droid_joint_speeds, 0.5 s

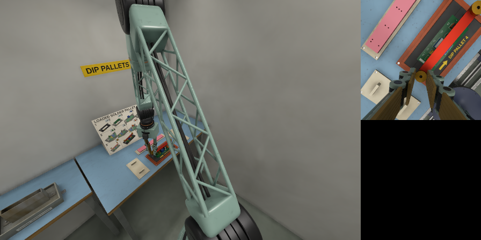R joints 19 39 124 0 17 40, 622 -204 87, 0 0 -100, -86 -51 0, 25. Torso joints 155. Base. Camera 39 144 803, 55 -62 -56, -75 -66 0

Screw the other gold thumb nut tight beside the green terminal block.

[0.00, 0.00, 0.00, -0.01, -0.01, 0.44, 0.90, 0.000, 0.000, 0.000, 0.000]
